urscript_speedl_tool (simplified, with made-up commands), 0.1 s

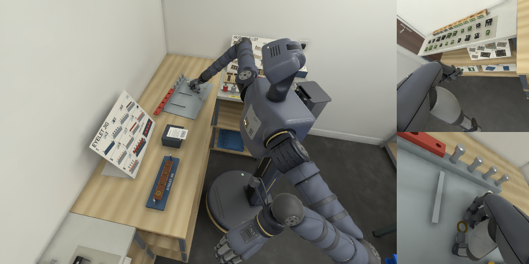R -7 985 1267, 0 100 0, -76 0 65, 13, tips 17 27 107, 17 66 108, 6 43 74, -10 40 66, -21 39 59. L 125 674 141, 0 100 0, 91 0 42, 96, tips 15 12 123, 21 -106 124, 4 -106 125, -13 -107 122, -28 -104 102. Base. Camera 990, 2 76 65, 100 -2 0

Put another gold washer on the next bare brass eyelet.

right: speedl(in_tool([0.000, 0.000, 0.000, 0.00, 0.00, 0.00]), a=5)
right: rq_move(228)
right: set_thumb([0.000, 0.000, 0.000])
right: set_index([0.001, -0.011, -0.003])
right: set_middle([0.000, 0.000, 0.000])
right: set_ring([0.000, 0.000, 0.000])
right: set_little([0.000, 0.000, 0.000])
left: speedl(in_tool([0.000, 0.000, 0.000, 0.00, 0.00, 0.00]), a=5)
left: rq_move(0)
left: set_thumb([0.000, 0.000, 0.000])
left: set_index([0.000, 0.000, 0.000])
left: set_middle([0.000, 0.000, 0.000])
left: set_ring([0.000, 0.000, 0.000])
left: set_little([0.000, 0.000, 0.000])
set_base([0.000, 0.000, 0.00])
